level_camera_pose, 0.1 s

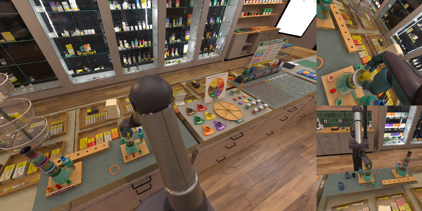R -196 667 478, -1 100 3, -88 -2 48, 32, tips 15 22 124, 24 69 125, 6 69 125, -10 42 58, -22 41 52. Base. Camera 866, 0 66 75, 100 0 0
R451667369499600503412498548032t500500500i500500500m500500500r500500500l500500500 B500500500

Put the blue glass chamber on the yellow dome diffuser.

R451667369499600503412498548035t500499500i500503500m500503500r500498506l501499504
